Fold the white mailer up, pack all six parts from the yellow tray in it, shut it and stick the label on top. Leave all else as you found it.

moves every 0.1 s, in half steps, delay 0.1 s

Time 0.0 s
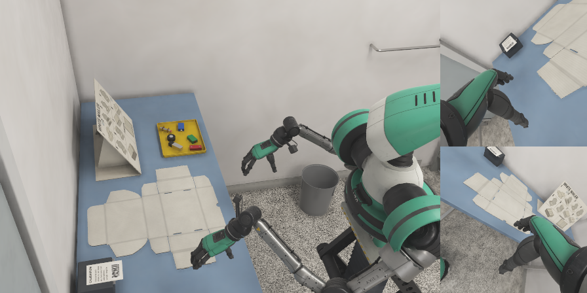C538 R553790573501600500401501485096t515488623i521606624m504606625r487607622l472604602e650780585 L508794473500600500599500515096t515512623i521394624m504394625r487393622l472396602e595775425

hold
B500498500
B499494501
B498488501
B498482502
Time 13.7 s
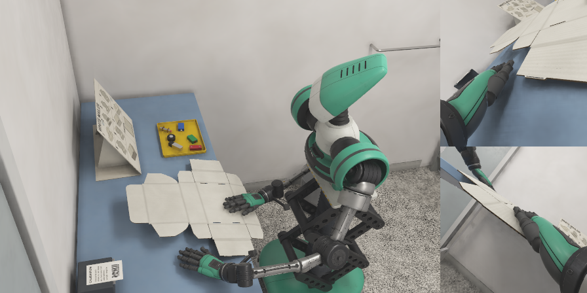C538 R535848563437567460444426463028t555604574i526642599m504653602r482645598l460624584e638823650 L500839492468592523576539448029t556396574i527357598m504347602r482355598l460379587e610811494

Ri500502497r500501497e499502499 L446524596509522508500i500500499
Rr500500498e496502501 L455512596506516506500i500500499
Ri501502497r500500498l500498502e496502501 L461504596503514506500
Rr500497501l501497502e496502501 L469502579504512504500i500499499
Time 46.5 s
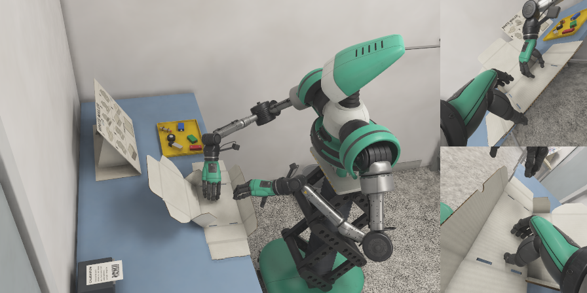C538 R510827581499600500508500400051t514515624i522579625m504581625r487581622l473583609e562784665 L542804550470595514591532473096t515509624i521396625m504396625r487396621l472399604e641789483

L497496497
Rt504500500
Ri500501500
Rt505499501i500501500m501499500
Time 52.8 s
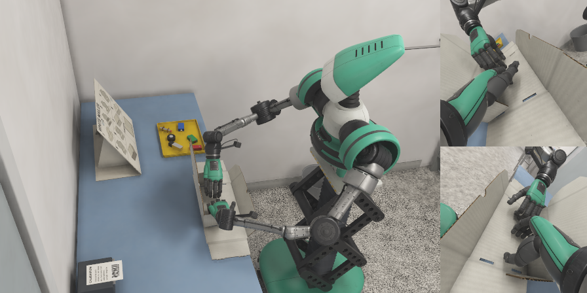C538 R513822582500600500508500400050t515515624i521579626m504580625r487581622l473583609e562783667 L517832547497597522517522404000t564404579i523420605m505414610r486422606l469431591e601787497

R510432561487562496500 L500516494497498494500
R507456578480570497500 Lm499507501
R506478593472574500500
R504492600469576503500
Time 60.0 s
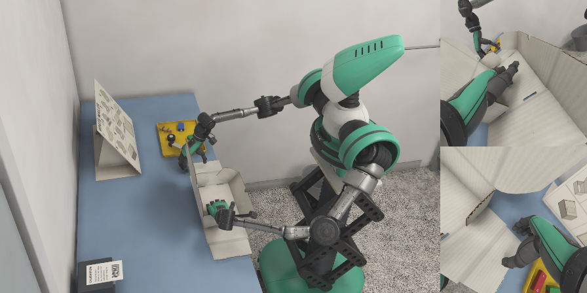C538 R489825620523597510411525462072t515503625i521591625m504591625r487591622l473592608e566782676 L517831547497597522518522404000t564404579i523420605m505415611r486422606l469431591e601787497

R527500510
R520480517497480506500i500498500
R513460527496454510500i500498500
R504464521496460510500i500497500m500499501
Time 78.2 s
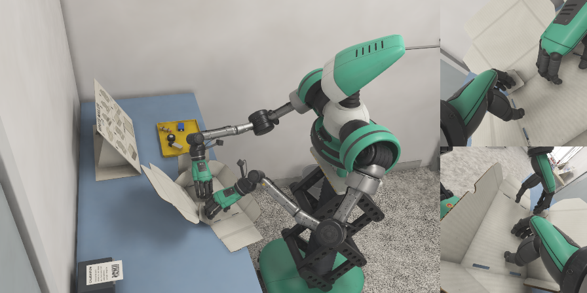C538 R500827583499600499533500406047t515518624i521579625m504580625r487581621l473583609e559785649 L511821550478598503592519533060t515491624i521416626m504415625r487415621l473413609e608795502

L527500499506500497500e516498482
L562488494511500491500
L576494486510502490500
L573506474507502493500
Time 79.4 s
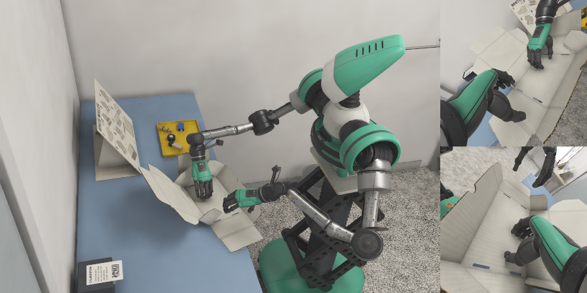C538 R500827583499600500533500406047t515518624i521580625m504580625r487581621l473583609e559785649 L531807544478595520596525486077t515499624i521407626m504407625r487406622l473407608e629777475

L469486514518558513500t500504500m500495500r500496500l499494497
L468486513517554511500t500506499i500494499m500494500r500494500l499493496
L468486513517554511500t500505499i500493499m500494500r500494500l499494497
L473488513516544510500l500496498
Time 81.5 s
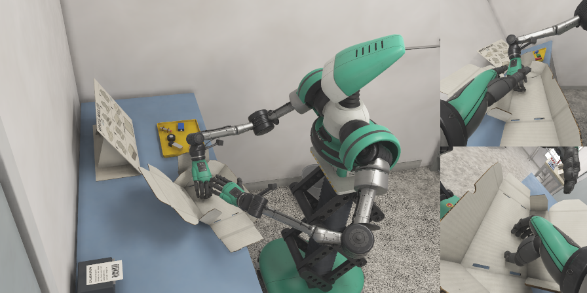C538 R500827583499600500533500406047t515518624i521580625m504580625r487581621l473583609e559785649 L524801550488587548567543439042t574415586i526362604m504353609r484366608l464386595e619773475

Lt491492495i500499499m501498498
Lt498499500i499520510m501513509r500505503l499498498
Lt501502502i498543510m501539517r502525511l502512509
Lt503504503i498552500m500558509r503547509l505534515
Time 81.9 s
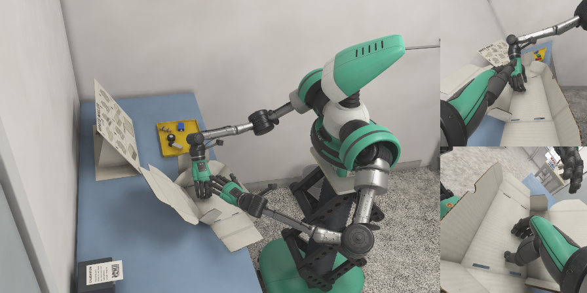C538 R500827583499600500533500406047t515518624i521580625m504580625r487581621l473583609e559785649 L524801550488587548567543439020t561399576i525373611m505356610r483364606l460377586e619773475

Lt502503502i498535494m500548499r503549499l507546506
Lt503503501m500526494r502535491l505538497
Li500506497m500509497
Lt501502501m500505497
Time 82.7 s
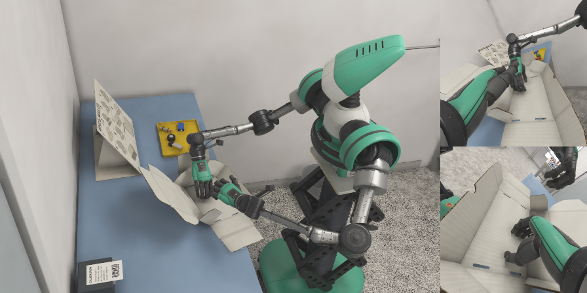C538 R500827583499600500533500406047t515518624i521580625m504580625r487581621l473583609e559785649 L521803550490587549566543438000t564405580i523420605m505416611r487422606l468431592e617774476

L412560506508518489500
L436556507506514492500
L467550510503510494500
L497546511500504497500
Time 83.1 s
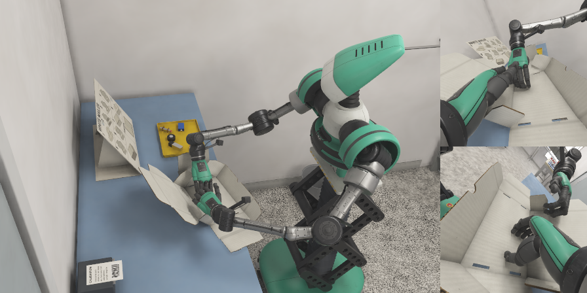C538 R500827583499600500533500406047t515518624i521580625m504580625r487581621l473583609e559785649 L506815551503584554561542433000t564405580i523420605m505416611r487422606l468431591e600780491

L516542513
L528538514490502504500
L534530514480506511500
L534526514473508518500
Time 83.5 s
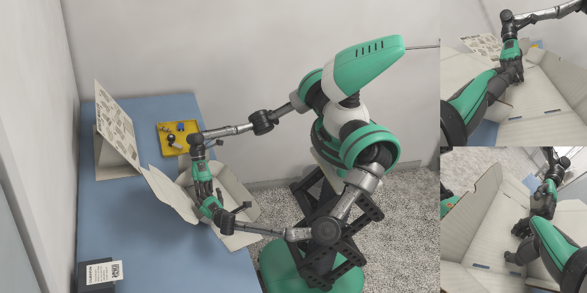C538 R500827583499600500533500406047t515518624i521580625m504580625r487581621l473583609e559785649 L510823554503586551559540430000t564405580i523420605m505416611r487422606l468431591e601783493

L531528514472508520500e523492472
L527532513470508518500
L524536510472506517500
L518534504476506510500
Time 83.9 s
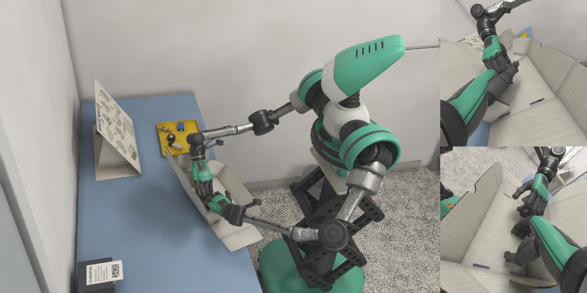C538 R500827583499600500533500406047t515518624i521580625m504580625r487581621l473583609e559785649 L516828556492595532549531419000t564405580i523420605m505416611r487422606l468431591e605782488

L511530494480502500500
L501522490487500493500
hold
hold
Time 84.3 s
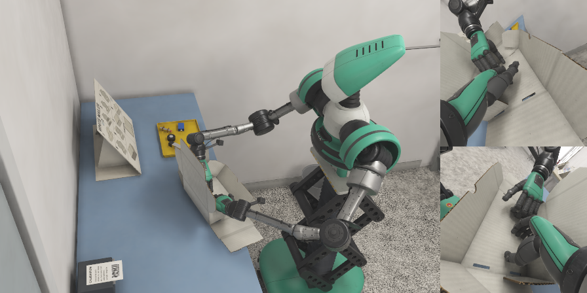C538 R500827583499600499533500406047t515518624i521580625m504580625r487581621l473583609e559785649 L519832555490598520547522415000t564405580i523420605m505414610r487422606l468431591e606780486

R504474507 Lm500503502
R511428511501502499500
R516388516500512500500t500497500i500501500m500501500r500501500l500501500 Lm500503502
R523384523504526499500t500497500m500502500 Lm499503502
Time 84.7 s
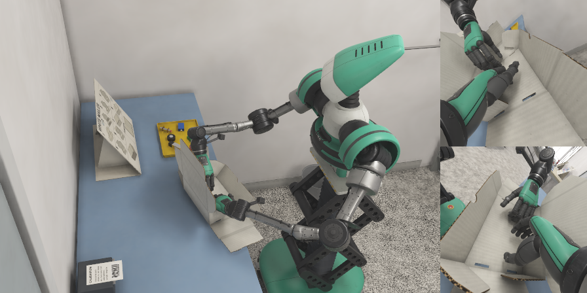C538 R502817585499600500532500405050t515515624i521580625m504580625r487581621l473583609e559785651 L518832556490598520547522415000t564405580i523420605m505415610r487422606l468431591e606780486

R523386528507534499500t500491500i500507500m500508500r500507500l500507499 Lm499503503
R517396537506534500500t500489500i500510500m500510500r500510500
R500430568500528497500
R483466599493520493500e518498552 Lm499504503
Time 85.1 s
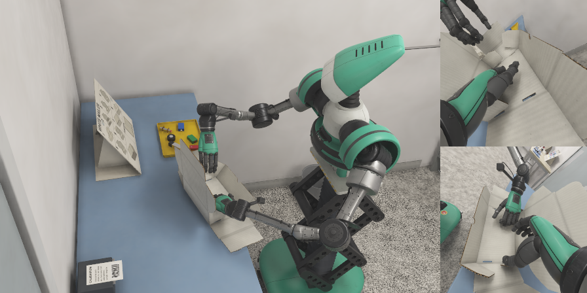C538 R506795592499600504510504401068t515506624i521589625m504589625r487589621l473590609e559783659 L518831556490597520547523415000t564405580i523420605m505415610r487422606l468431591e606780486

R473486617491516492500e524500555
R472490622490516493500
R472490622490516493500
R472494616486516492500
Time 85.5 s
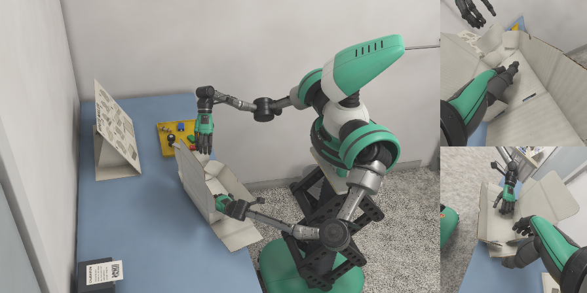C538 R501791616504600496497496400073t515503624i521591625m504591625r487591621l473590608e563782670 L518831556490597521547523415000t564405580i523420605m505416611r487422606l468431591e606780486

R479520600469522492500
R486548582453528490500t500498500i500502500m500502500r500502500l500502499
R494572557452528492500t500497500i500503500m500503500r500503500l500503499 Lm499504502
R500582531459526493500t500498500i500502500r500502500l500502500
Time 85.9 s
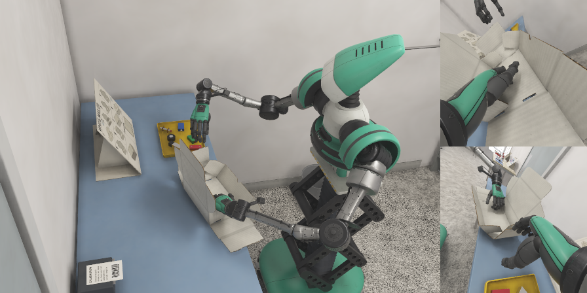C538 R498796635507595470479472406075t515502624i521592625m504592625r487592621l473591608e571784679 L518831556490597521547523415000t564405580i523420605m505415611r487422606l468431591e606780486

R506588506473522496500t500494500i500506500m500506500r500506500l500505498
R511582489482516496500t500498500i500502500m500502500r500502500l500503499
R523546466477512500500t500494500i500506500m500507500r500507500l499507497
R534506449470512504500t500498500i500502500m500503500r500502500l499504499
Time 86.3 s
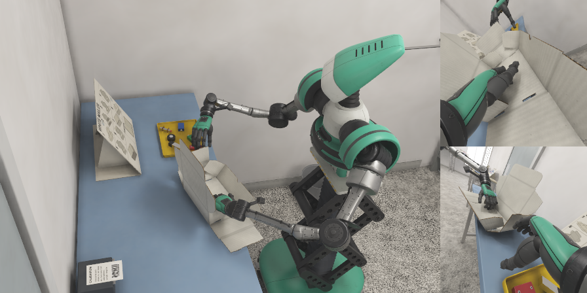C538 R500812636505587451465455418084t515497624i521596625m504596625r487597621l473596606e583794677 L518831556490597521547523415000t564405580i523420605m505416611r487422606l468431591e606780486

R541488436472514509500t500494500i500503501m500507501r500506500l500505497
R544488431475518509500t500498500i500502500m500502500r500502500l500502499
R544498431477520506500t500496499i500505499m500503500r500504500l500503498
R539506435479518504500m500502500
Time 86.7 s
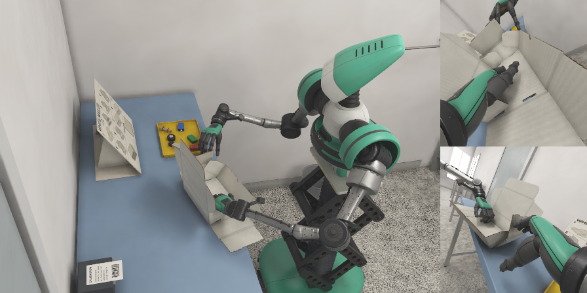C538 R509810622493575435460438433094t514492624i521600626m504602625r487602622l472602604e597803670 L518831556490597521547523415000t564405580i523420605m505416611r487422606l468431591e606780486

R528512452483506500500t501497499i500507498m500503500r500503500l500502499
R517514472487494496500i501507498
R504512487493492496500i501506498
R500506494i501504499 Lm500504502
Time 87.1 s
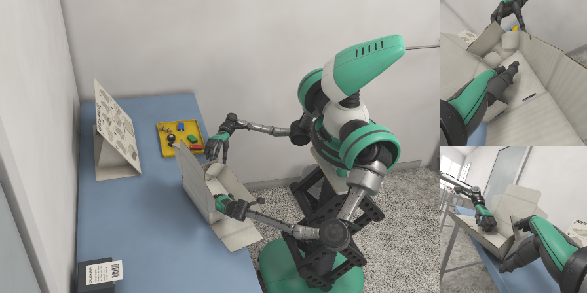C538 R514812614492568427457431441096t515489623i521606624m504605625r487605622l472604603e607808663 L518831556490597521547523415000t564405580i523420605m505416611r487422606l468431591e606780486

hold
Ri501500500
hold
Ri500499500
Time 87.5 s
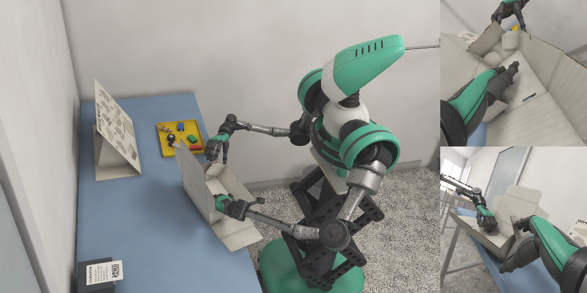C538 R514812614492567426457431441096t515489623i521607624m504605625r487605622l472604603e607808662 L518831556490597521547523415000t564405580i523420605m505416611r487422606l468431591e606780486

R497502500
R496502501i500499500
R496502501 Lm499503503
hold
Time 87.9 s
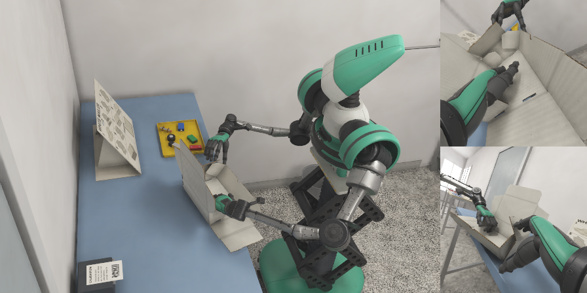C538 R514812614492567426457431441096t515489623i521603625m504605625r487605622l472604603e607808662 L518831556490597521547523415000t564405580i523420605m505416611r487422606l468431591e606780486

hold
R511506480500524500500t500502501i501501500m500498500r500498500l500498501e554506486
R523508463499548501500t500504501i500499500m500497500r500497500e605504488
R527504459497558503500t500507502i500501500m500499500r500496500l500497502e623496495
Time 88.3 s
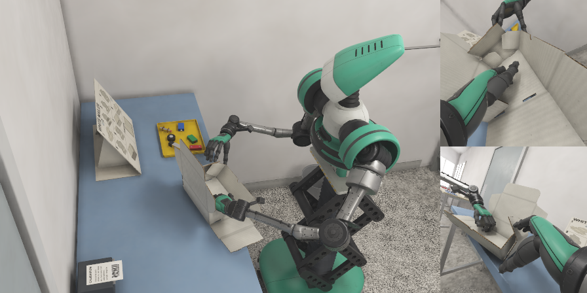C538 R515813612485567428451431446096t515489623i521603625m504604625r487604622l472602603e610808662 L518831556490597521547523415000t564405580i523420605m505416611r487422606l468431591e606780486

R518498467497554503500t500514502i499496501m500499500r500495500l500497502e600486501
R503492477496532504500t500527502i500488503m500494501e552488507
R489488483497508506500t500519501i500490502m500495500e503496514
R483490489496490507500t500505500i500496501m500497500r500498500l500498501
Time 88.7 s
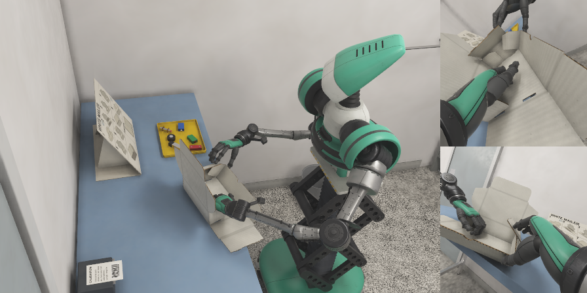C538 R518811606462565434440429464074t515509626i520596627m504600626r487599622l472599605e630806662 L519831556490597521547523415000t564405580i523420605m505415611r487422606l468431591e606780486

R483494492494484508500t501497499i500500499r500497500l500498501 Lm500503502
R484496493492478511500t501495499r500496500l500497501 Lm500503502
R483498492489472514500t500498499m500499500
R482500493486468517500t499501500m500498500r500497500l500498501
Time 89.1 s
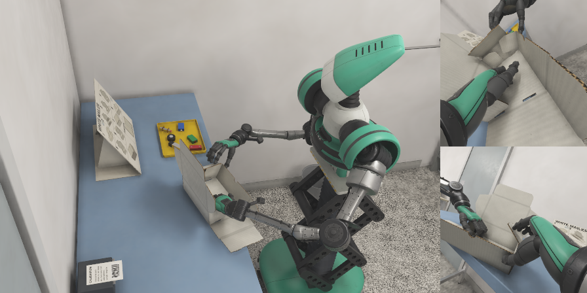C538 R515810605467559426450423461075t516507625i520594626m504598626r487595622l472595607e624807663 L518831556490597521547523415000t564405580i523420605m505415611r487422606l468431591e606780486

R483500494487466516500t498504500r500497500
R486502492506466508500m500498500l500498501
R490502487528468500500i501499500r500498500
R494504486544474496500i501498500m500498500
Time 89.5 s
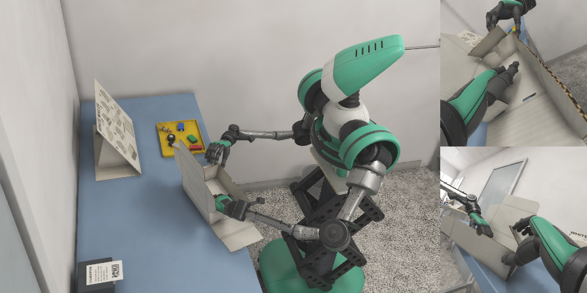C538 R513810603481555419467419452072t517508625i520595626m504596626r487592622l472594608e611808663 L518831556490597521547523415000t564405580i523420605m505416611r487422606l468431591e606780486

R494504486551480494500r500499500l500499500
R496506484555488496500t498502500i500497500m500498500r500498500
R497506486557494497500t499503500l500499500
R499504490537498500500t499504500i499497500m500498500l500499501
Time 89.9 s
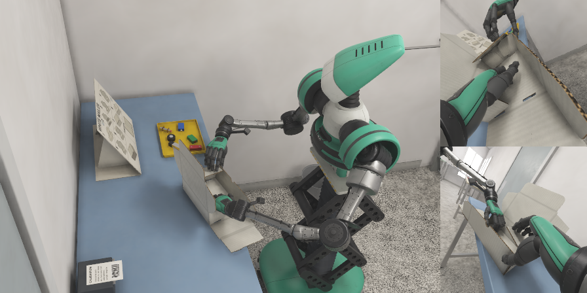C538 R513812601492582443472443423069t517509625i521592626m504594626r487591621l472592608e598802674 L518831556490597521547523415000t564405580i523420605m505416611r487422606l468431591e606780486

R497502497514500500500t499505499i499496500m500498500r500499500
Rt499507499m500497500r500498500
Rt499508499i500494500m500496500r500497500l500498501
Rt499510499i500493500m500495500r500496500l500496501
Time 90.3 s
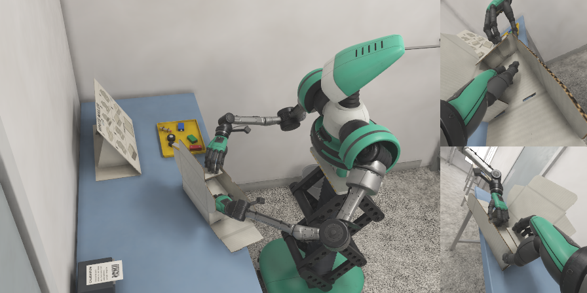C538 R513812601492588452473452417064t517512625i521590626m504592626r487589621l472591609e595799678 L518831556490597521547523415000t564405580i523420605m505416611r487422606l468431591e606780486

Rt499512499i500492500m500494500r500496500
Rt500513498i500491499m500494499r500496500l500495500
Rt500514498i500491499m500493499r500495500l500495500
Rt500514497i500490499m500492499r500494500l500494500
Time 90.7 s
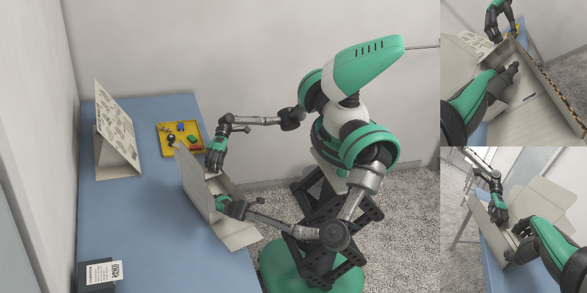C538 R513812601492587452473452417048t517520624i521582625m504586625r487584621l473585610e595799678 L518831556490597521547523415000t564405580i523420605m505416611r487422606l468431591e606780486

Rt499515497i500490499m500492500r500493500l500494500
Rt500514497i500490499m500492500r500493500l500494500
Rt500514497i500490499m500492500r500494500l500494500 Lm500503502
Rt500512497i500492499m500492499r500494500l500495500
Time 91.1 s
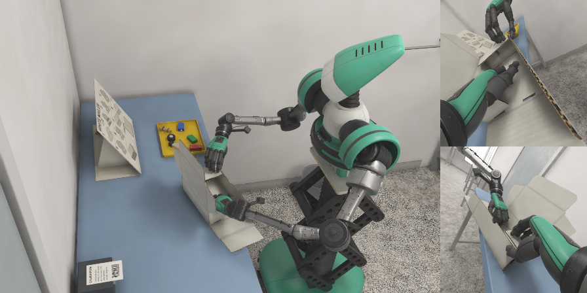C538 R513812601492587452473452417027t517533622i521571625m504578625r487576622l473577609e595799678 L518831556490597521547523415000t564405580i523420605m505416611r487422606l468431591e606780486

Rt499506498i500496499l500496500
Rt498499500i500501500m500498500
Rt497493501i500505501m500501500
hold
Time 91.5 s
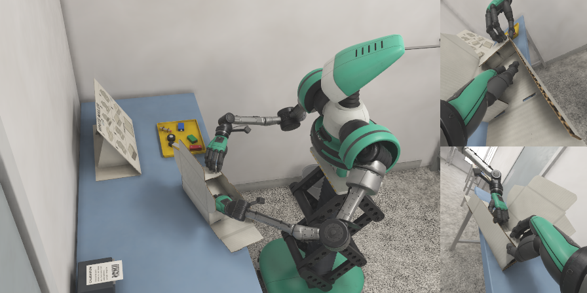C538 R513812601492587452473452417020t518535622i521567624m504573624r487571622l473573610e595799678 L518831556490597521547523415000t564405580i523420605m505416611r487422606l468431591e606780486

hold
Rt498500501i500499500m500498501r500499500l500497500
Rt498500501i500499500
R494504500508494500500t498499501i500500501m500499501r500501500l500499500
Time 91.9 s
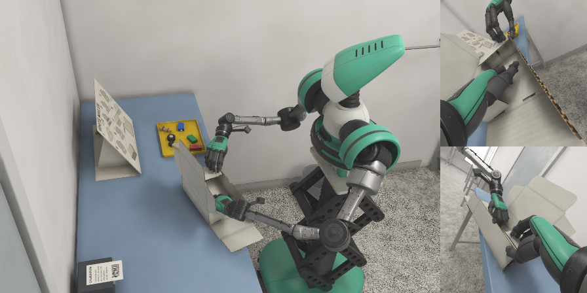C538 R514812601492587452473452417027t517530623i521571625m504574625r487570622l473571610e595799678 L518831556490597521547523415000t564405580i523420605m505415611r487422606l468431591e606780486

R489502506527484501500t498492501i500505500m500503500r500506500l500506500
R483504511537476503500t498490501i500504500m500501500r500505500
R477504514531474503500t498484501i500509500m500507500r500510500l500510500
R473506513520470500500t498493500i500502500m499501500r500502500l500504500
